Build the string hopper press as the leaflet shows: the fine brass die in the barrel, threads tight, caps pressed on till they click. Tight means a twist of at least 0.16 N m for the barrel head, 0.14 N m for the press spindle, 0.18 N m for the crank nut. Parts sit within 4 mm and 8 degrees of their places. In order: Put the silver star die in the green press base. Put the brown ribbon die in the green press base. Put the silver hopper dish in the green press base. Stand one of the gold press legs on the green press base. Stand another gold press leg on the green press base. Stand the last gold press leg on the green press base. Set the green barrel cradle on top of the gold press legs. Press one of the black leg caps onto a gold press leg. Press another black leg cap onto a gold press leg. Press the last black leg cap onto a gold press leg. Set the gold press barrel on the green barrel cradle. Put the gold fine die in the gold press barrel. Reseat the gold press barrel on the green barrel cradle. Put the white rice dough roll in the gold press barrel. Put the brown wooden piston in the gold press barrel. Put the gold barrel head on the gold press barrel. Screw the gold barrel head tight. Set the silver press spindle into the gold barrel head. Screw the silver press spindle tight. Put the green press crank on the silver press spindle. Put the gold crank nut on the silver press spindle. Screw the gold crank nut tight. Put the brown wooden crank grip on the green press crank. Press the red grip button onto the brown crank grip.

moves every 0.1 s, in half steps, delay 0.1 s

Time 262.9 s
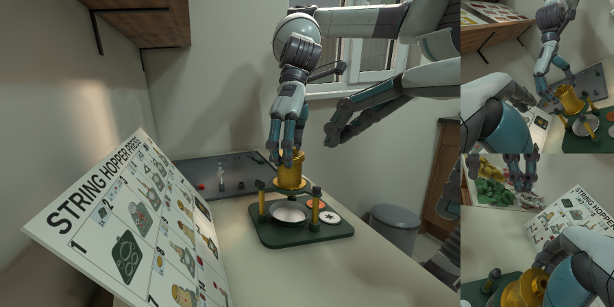C519 R533545365501600501432501426060t521517653i534597655m509597654e575449488 L549531311473590535554544428119t521514652i530370654m506370654e644442197

R502500499500578503500e471526467
R502500499501582502500
R500500497501584502500e453510435
R502500496501586502500
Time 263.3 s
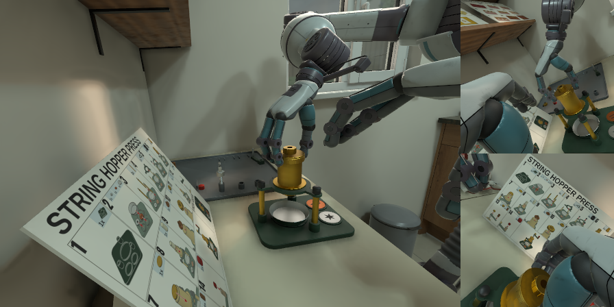C519 R533545365501600500403501474060t521517653i534597655m509597654e568453480 L549531311473590535554544428119t521514652i530370654m506370654e644442197

R502500496503586503500e448506413
R500500497504584502500e451496405
R500500497503584500500e455492404
R500500497503584500500
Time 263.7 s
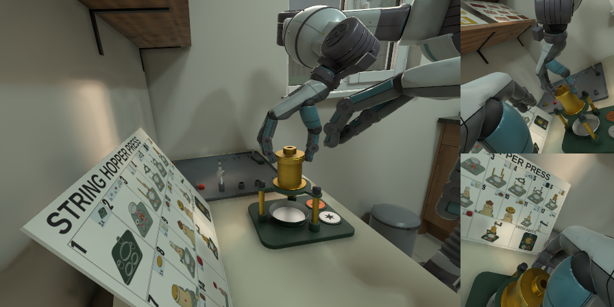C519 R533545365500600499406501534060t521517653i534597655m509597654e559454463 L549531311473590535554544428119t521514652i530370654m506370654e644442197

R502500499503584500500e467512417
R502500499503582500500e475474410
R500500497503578500500e483444411
R500500497503564500500e489450427
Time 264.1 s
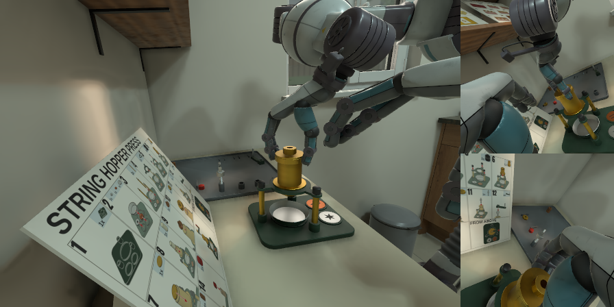C519 R532545365500600499441500581060t521517653i534597655m509597654e554450447 L549531311473590535554544428119t521514652i530370654m506370654e644442197

R499500498503546500500e495462449
R500500500502526499500
hold
hold
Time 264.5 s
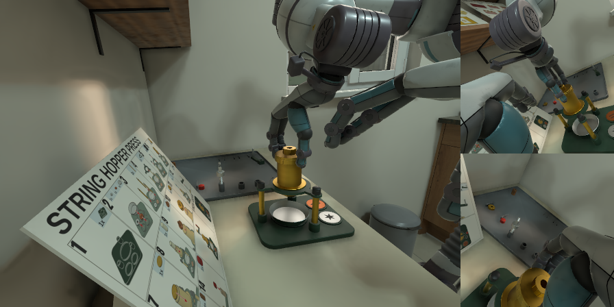C519 R532545364499600500466500594060t521517653i534598655m509597654e553446441 L549531310473590535554544429119t521514652i530370654m506370654e644442197

hold
hold
R502500499502498499500t501509499i499495499m500495499
R502500499502492499500t500501500i500499500m500499500
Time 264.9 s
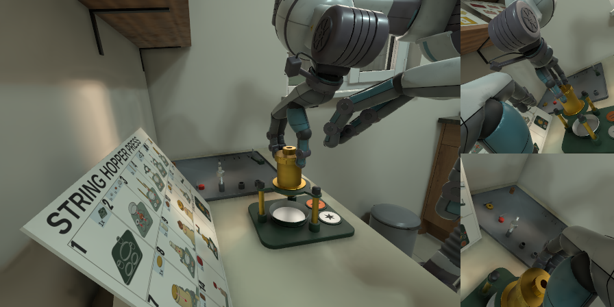C519 R532545364500600500466500594060t521517653i534598655m509597654e553446441 L549531311473590535554544428119t521514652i530370654m506370654e644442197

R500500500500478500500t500499500i500501500m500501500e505484506
R502500499500460500500
R502500499500440500500t500499500i500501500m500501500
R502500499500426500500m500501500e518474545
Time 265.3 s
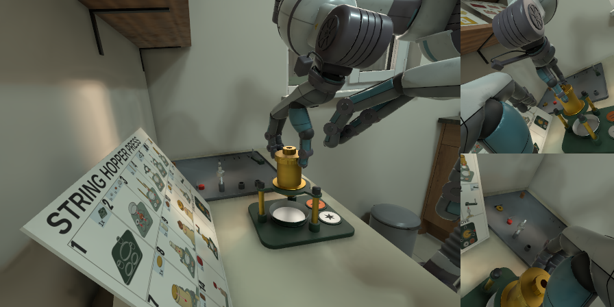C519 R533545364501600501447500585063t521516653i534600655m509599654e555443444 L549531311473590535554544428119t521514652i530370654m506370654e644442197

R500498500498418501500t500496500i500504500m500504500
R501498502498416501500e529476570
R503500503498418501500m500503500
R501498502498418501500t500499500e536488580
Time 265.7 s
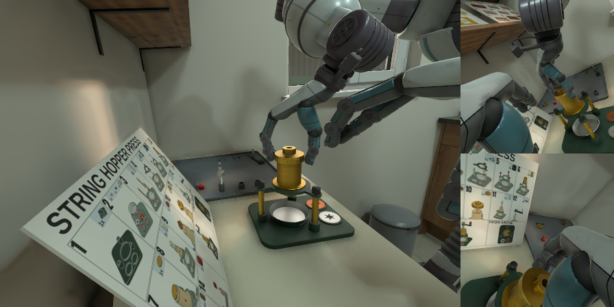C519 R533545364500600502409500541070t521512653i534603655m509603654e560438456 L549531311473590535554545429119t521514652i530370654m506370654e644442197

R500500503499418498500
R500498503499416498500t500501500e544494587
R498500504497418500500
R500498503497418500500e544492568
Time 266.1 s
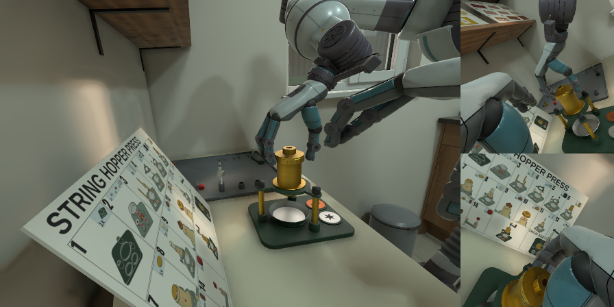C519 R533545364500600502401500483071t521512653i534603655m509604655e568436472 L549532311473590535554545429119t521514652i530370654m506370654e644442197

R498498501497418500500
R498496501496418498500e536460532
R498502501497422497500
R497498500497432497500
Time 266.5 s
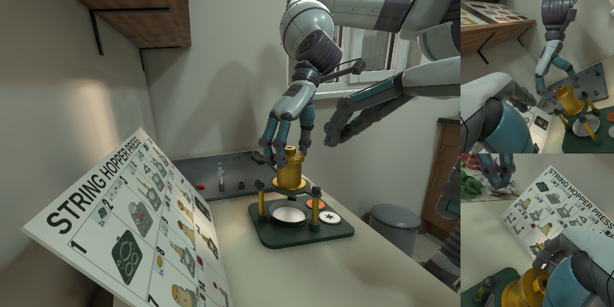C519 R533545365500600502428501431071t521513653i534603655m509604655e574428478 L549532311473590535554544428119t521514652i530370654m506370654e644442197

R496498498499450498500e507422451
R496496498499468498500e502444451
R497500500499476498500e501460465
R496498501499478498500e499494493
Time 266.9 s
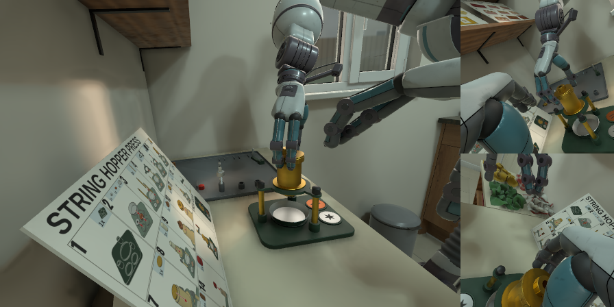C519 R533545364500600501455501411071t521513653i534603655m509604655e575416469 L549532310473590535554544429119t521514652i530370654m506370654e644442197

R496502501500476500500
R498502501500474500500e494598575
R500500503500466500500
R498500504499456498500
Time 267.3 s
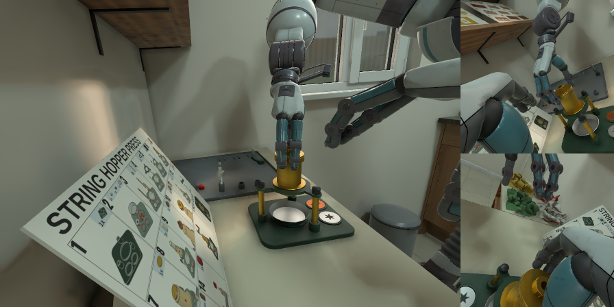C519 R533545364499600501472501404071t521513653i534604655m509604655e574432480 L549532310473590535554544429119t521514652i530370654m506370654e644442197

R498498501499446498500
R498502501502438499500e483598514
R500502500502430499500
R499500498502424499500e468562470
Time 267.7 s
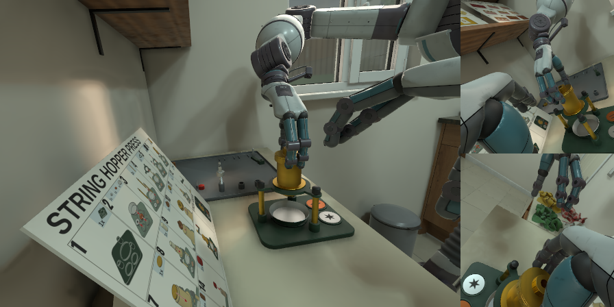C519 R533545365499600501513501401071t521513653i534604655m509604655e571453485 L549531311473590535554544428119t521514652i530370654m506370654e644442197

R499506498500420497500
R497502497502420499500e459532441
R500502497502430499500
R502500496503446500500
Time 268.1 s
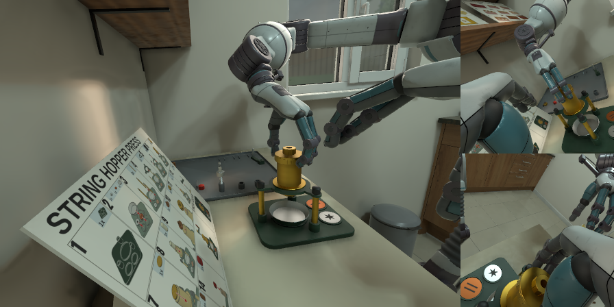C519 R532545365500600499564500423071t521513653i534604655m509604655e564461475 L549531311473590535554544428119t521514652i530370654m506370654e644442197

R503504497504466499500e478504463
hold
hold
hold
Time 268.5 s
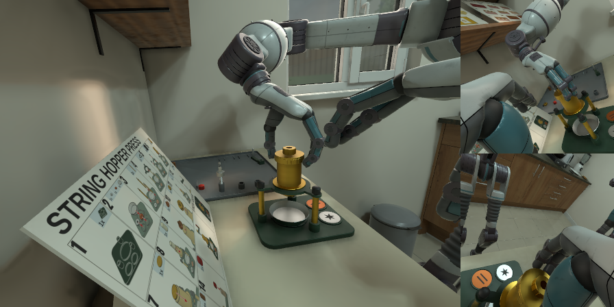C519 R533545364500600500578500438071t521513653i534604655m509604655e562462471 L549532310473590535554544428119t521514652i530370654m506370654e644442197

hold
Rt500504500i500497500m500497500
R498500501500502500500t500505500i500495500m500495500
Rt500505500
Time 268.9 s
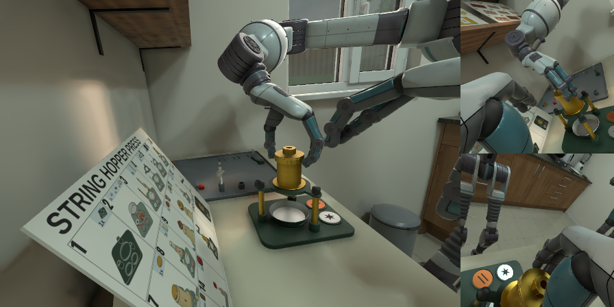C519 R533545364500600501578500437066t521515653i534601655m509601655e562462471 L549531311473590535554544428119t521514652i530370654m506370654e644442197

R500500500500502500500t500499500i500495500m500495500
R502500499500504500500i500495500m501500500
R500500500500506500500t500503500i500499500m500499500
R498500501500518500500t501511499i499498499m500497499
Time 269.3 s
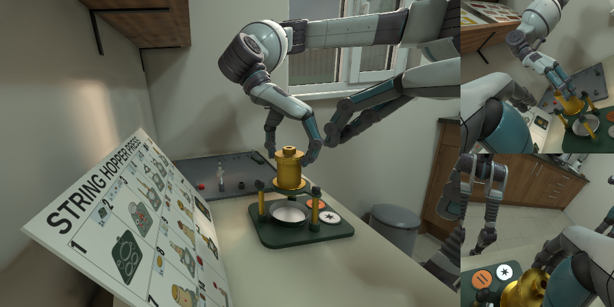C519 R533545364500600501576500435064t521514653i534597655m509599655e562462471 L549531311473590535554544429119t521514652i530370654m506370654e644442197

R498500501500534500500t501516499i499496500m500494499e518490530
R498500501498558501500t501515499i499494500m500493499
R500500503498574501500t501515499i499492500m500492499e537468555
R501500502498582501500i499492499
